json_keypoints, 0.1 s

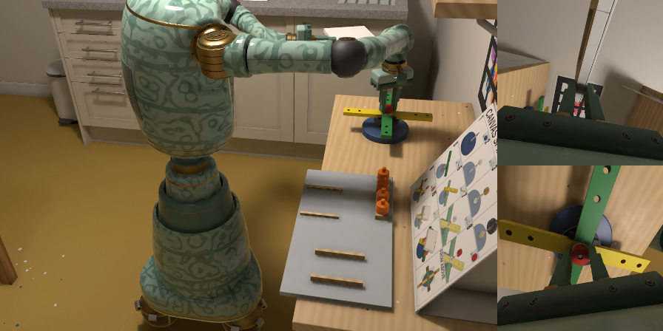R 571 -249 89, 0 0 -100, -100 4 0, 27. L 539 73 175, 94 -35 -3, 3 0 100, 15. Base. Camera -225 -1453 870, 23 79 -57, 95 -31 -5
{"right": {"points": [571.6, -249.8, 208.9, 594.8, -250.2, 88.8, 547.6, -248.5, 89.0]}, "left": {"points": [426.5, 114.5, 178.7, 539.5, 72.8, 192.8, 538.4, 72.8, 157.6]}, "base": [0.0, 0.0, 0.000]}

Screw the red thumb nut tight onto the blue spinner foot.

{"right": {"points": [571.9, -249.0, 209.3, 588.1, -257.9, 89.2, 555.3, -238.9, 89.4]}, "left": {"points": [426.6, 114.3, 178.6, 539.5, 72.6, 189.0, 538.7, 72.6, 161.7]}, "base": [0.1, -0.1, -0.001]}
